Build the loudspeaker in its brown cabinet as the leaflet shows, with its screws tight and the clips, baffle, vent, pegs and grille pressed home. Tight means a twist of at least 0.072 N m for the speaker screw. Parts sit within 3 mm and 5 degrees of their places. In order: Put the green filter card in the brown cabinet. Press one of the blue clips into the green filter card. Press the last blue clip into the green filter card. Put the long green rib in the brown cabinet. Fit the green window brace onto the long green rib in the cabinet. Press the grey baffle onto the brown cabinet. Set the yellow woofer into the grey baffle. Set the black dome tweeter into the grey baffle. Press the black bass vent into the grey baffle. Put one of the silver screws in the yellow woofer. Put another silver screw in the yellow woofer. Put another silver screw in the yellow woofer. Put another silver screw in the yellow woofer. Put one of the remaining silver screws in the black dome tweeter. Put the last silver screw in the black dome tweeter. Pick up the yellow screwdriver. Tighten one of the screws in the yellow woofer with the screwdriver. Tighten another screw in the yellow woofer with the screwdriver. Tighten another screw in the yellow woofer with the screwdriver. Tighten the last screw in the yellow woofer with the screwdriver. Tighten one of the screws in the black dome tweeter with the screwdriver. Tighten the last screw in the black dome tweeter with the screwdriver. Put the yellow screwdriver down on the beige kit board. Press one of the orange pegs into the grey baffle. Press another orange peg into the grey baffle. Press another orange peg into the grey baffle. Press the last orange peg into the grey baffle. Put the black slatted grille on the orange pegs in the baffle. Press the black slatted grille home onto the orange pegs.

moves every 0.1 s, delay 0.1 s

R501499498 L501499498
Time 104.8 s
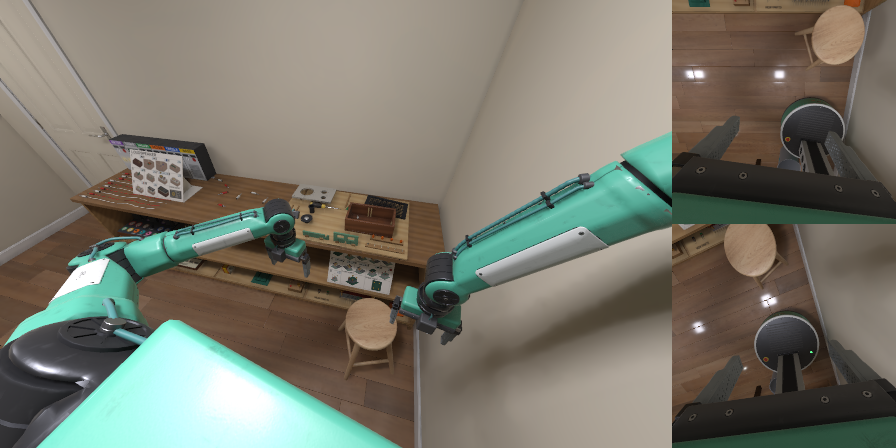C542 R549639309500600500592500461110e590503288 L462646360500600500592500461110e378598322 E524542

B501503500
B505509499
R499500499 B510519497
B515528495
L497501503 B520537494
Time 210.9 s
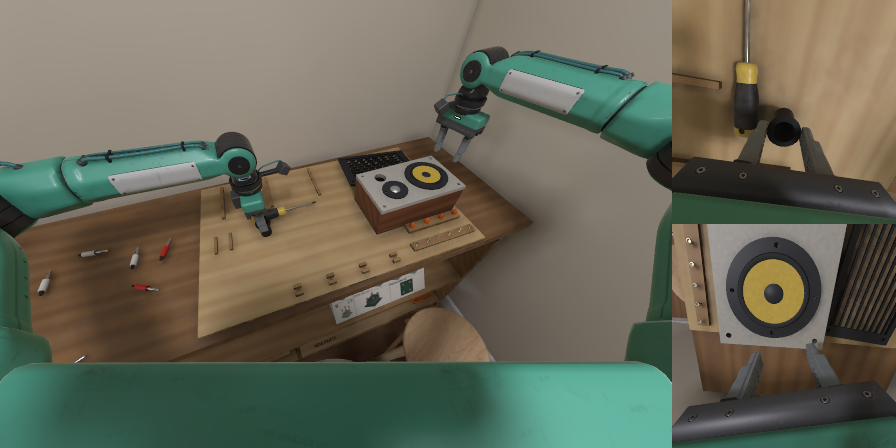C551 R581596397501600500440501580056e624539315 L447621351501600500536500407042e367558306 E500550

L501484499
L505474501500502500500
L513467504500505500500
L526468510500509500500e523483520
L540476514500513500500
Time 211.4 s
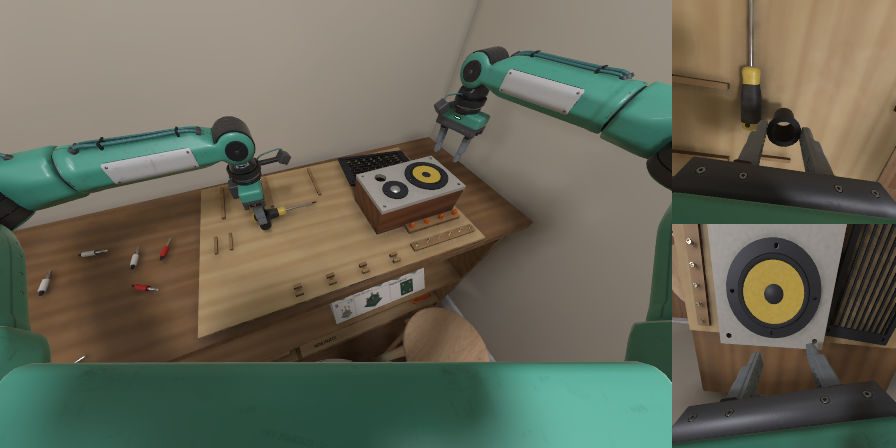C551 R581595397501600500440501580056e624539315 L450611353501600500533500406042e369554308 E500550

L550483518500517500500
L553486519501518500500
L553487518501518500500
L552487518501518499500
L552487518501519499500e553492523
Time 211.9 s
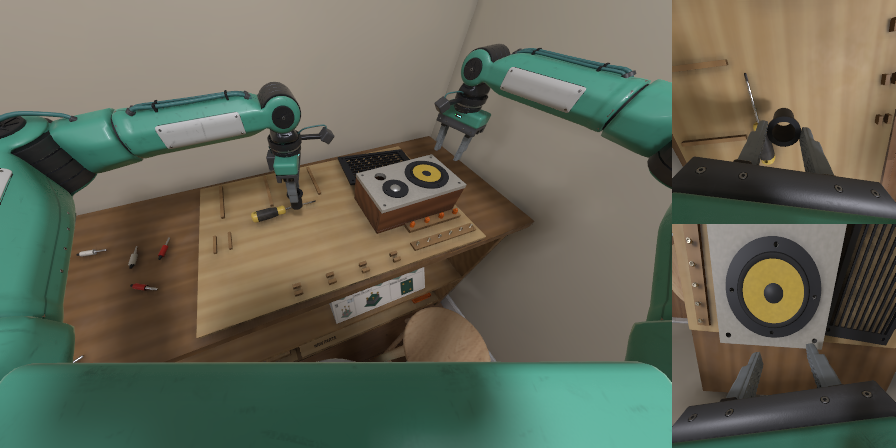C551 R581595397501600499440501580056e624539315 L474601362500600500504500400042e390548324 E500550

L552487519501519500500
L553487519501519500500
L553488519500518499500
L552488519501518499500
L552488519501518499500e559495506
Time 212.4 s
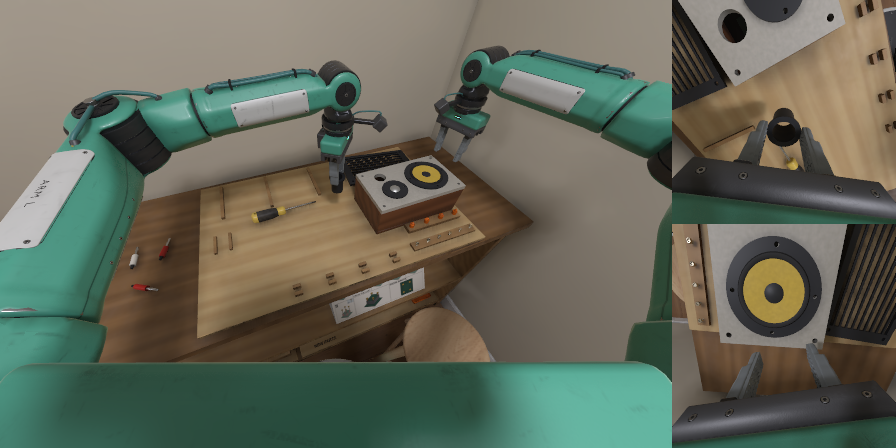C551 R581595397500600500440501580056e624539315 L501595373501600500471500404042e418546333 E500550

L551487518501518500500e562493502
L550487518501518500500e564494498
L541493514501515499500e552500496
L524503509501509499500e533504497
L508508504501504499500
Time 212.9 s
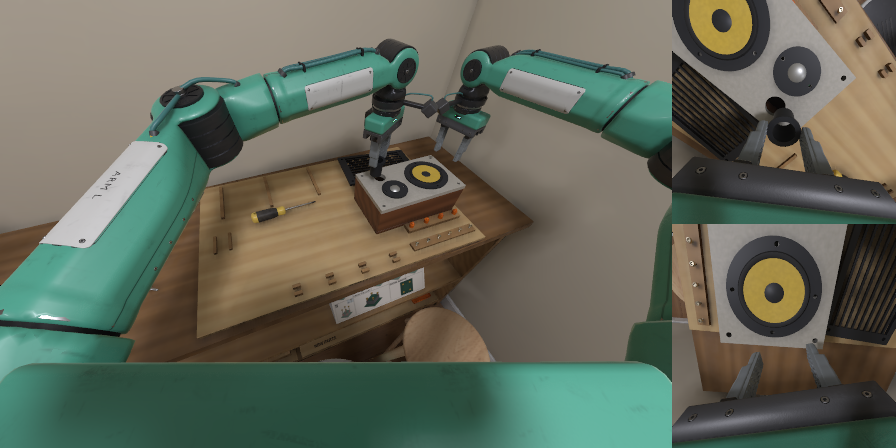C551 R580595397500600500440501580056e624539315 L527590383501600500442500418042e448543334 E500550

L500504501
hold
L499499499
hold
L499503499
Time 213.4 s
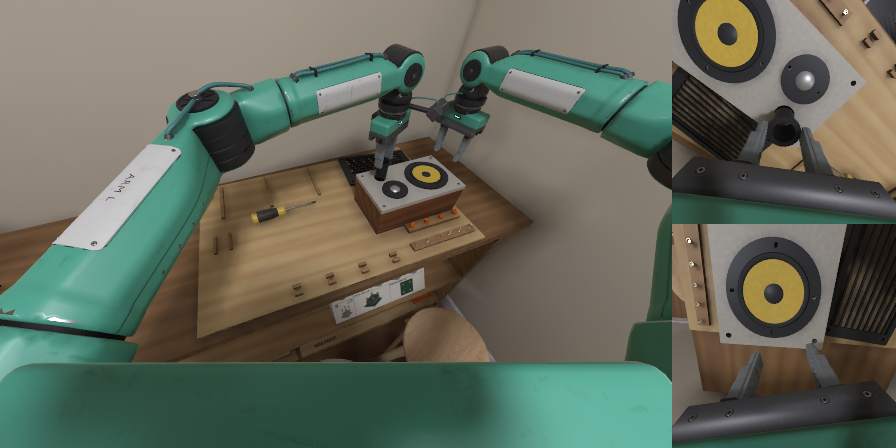C551 R580595397500600500440501580056e624539315 L530592385501600501439502420042e451544334 E500550

L499509499499500501500
L498514499
L499517499
L499518499
L499517499
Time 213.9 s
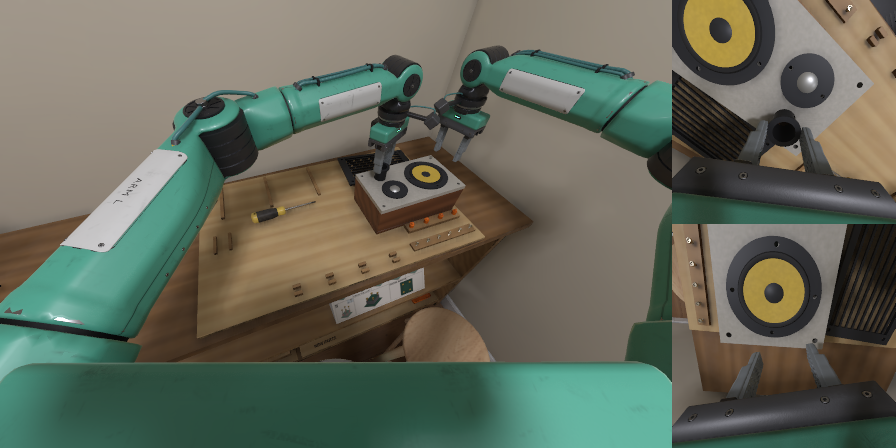C551 R580595397500600500440501580056e624539315 L530598385500600500439500420042e452547334 E500550

L499512498
hold
L499500499
hold
hold
L499504499
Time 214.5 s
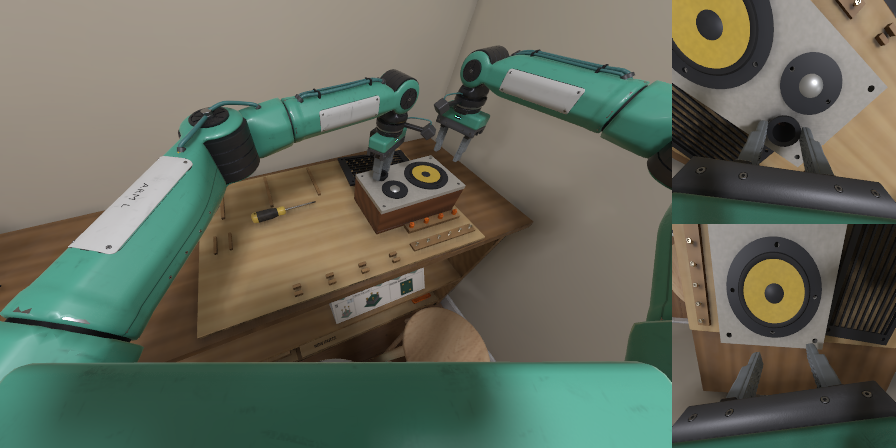C551 R580595397500600500440501580056e624539315 L530603385500600500439500420042e452551335 E500550

L499508499500500500510
L500509499
hold
hold
L499499498
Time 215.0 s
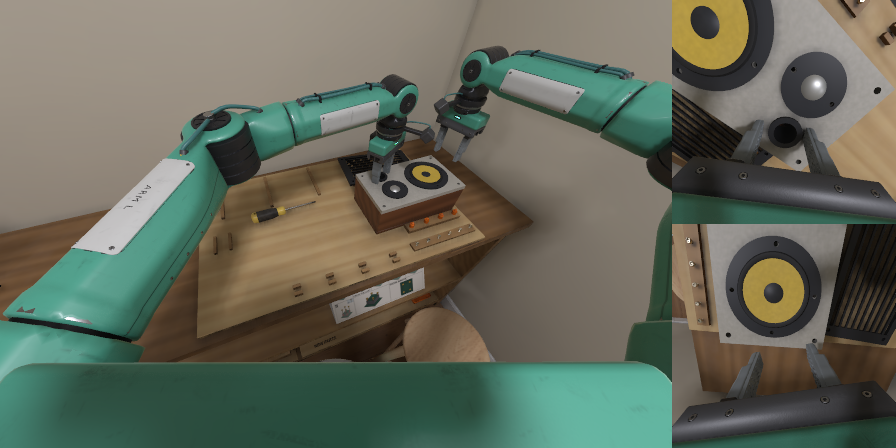C551 R580596397500600499440501580056e624539315 L530605385500600500439500420052e452552335 E500550

L499495498
L499492498500500500475
L499492499
hold
hold
L499500499
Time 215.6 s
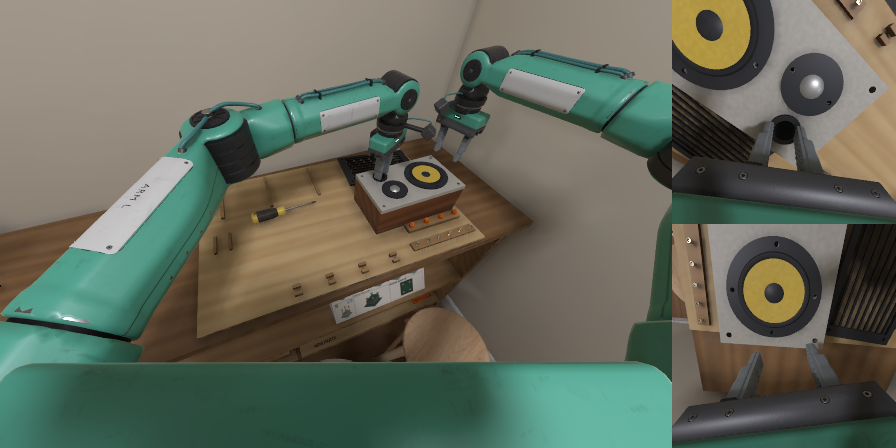C551 R580595397500600500440501580056e624539315 L530603385500600500439500420027e452551335 E500550

L499506499
L499512498e503505500
L499516498
L499522498
L499523499
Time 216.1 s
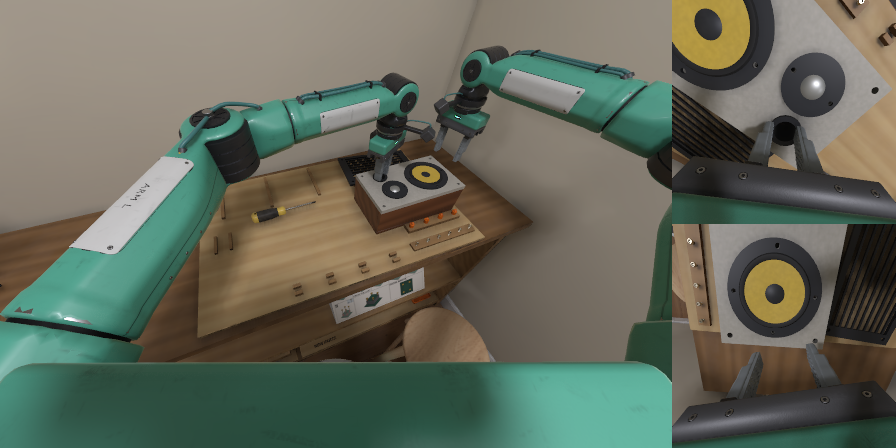C551 R581595397500600500440500580056e624539315 L530604386501600501440501420027e452551335 E500550

hold
L499516499
L498509499
L498502498
L498496498499500500526
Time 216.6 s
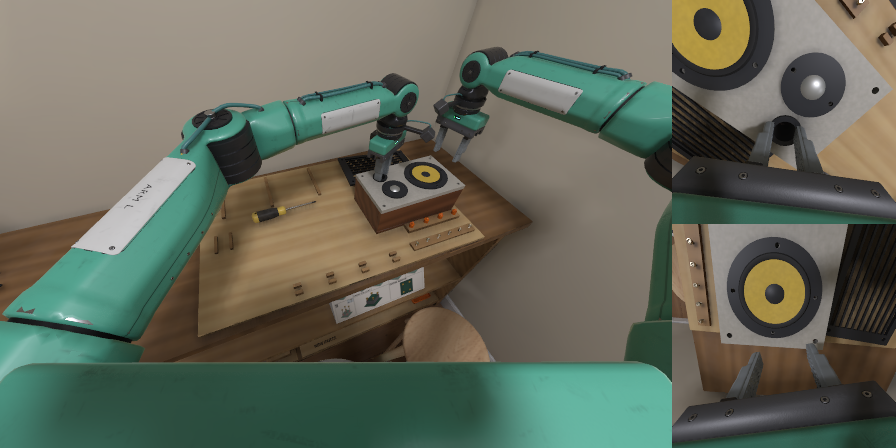C551 R581596397500600500440501580056e624539316 L530604386501600500439501420027e453551336 E500550

L499495498
L499495498
hold
L498499499
L499503499
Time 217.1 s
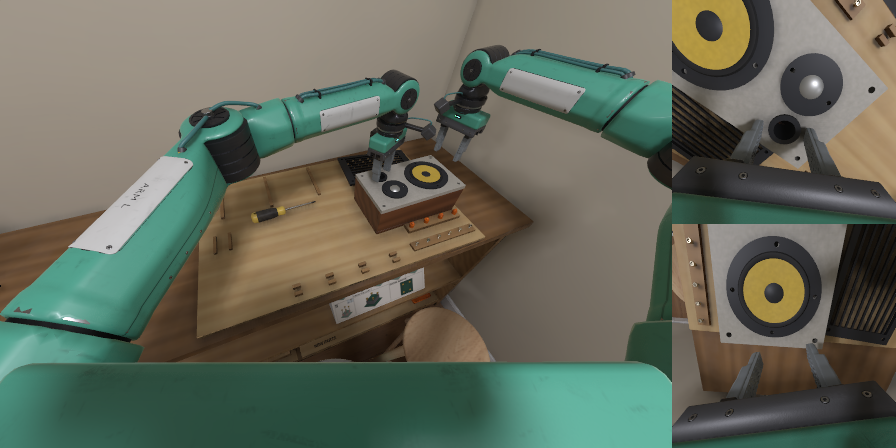C551 R580595397500600500440501580056e624539315 L530603385500600500439500420053e452550335 E500550

L499506499
L499505499
hold
hold
L499499499501500500460
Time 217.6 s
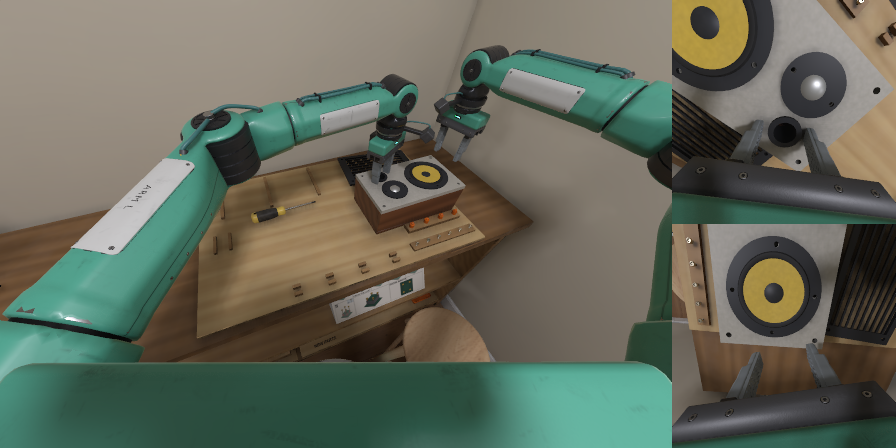C551 R580595397500600500440501580056e624539315 L530605385500600500439500420053e452552335 E500550

L499499499501500500460
L499499498500500500460
L499499499500500500490
L499499499500500500490
L499498499500500500490
hold
L499497499
L499496499
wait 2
L499498499
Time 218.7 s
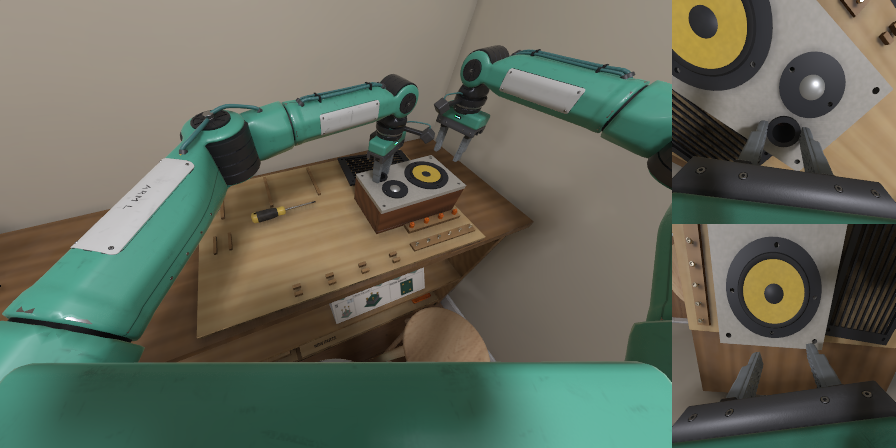C551 R580595397500600499440501580056e624539314 L530605385500600500439500420041e452552335 E500550

L499500499500500499511
hold
L499501499500500500500
hold
R499499498500500500464 L499499498
R496500491500501500500 L499492498
